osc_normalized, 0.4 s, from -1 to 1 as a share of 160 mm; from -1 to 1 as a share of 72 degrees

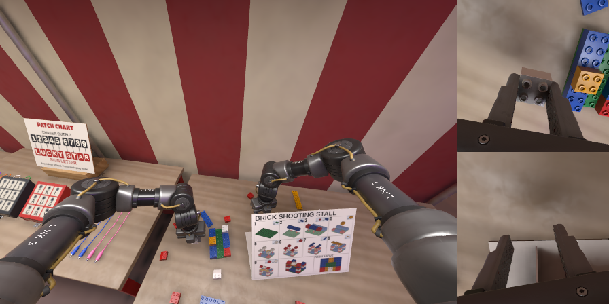R 504 -209 93, 1 0 -100, 17 -99 0, 46. L 419 114 88, 0 0 -100, -3 -100 0, 30. Base. Head -6 40. Camera 135 -8 825, 76 -8 -65, -10 -99 0

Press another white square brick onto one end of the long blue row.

[-0.026, -0.467, -0.022, 0.002, -0.001, 0.059, 0.16, 0.245, -0.382, -0.041, 0.001, -0.002, 0.024, 1.00, 0.000, 0.000, 0.000, 0.000, 0.000]
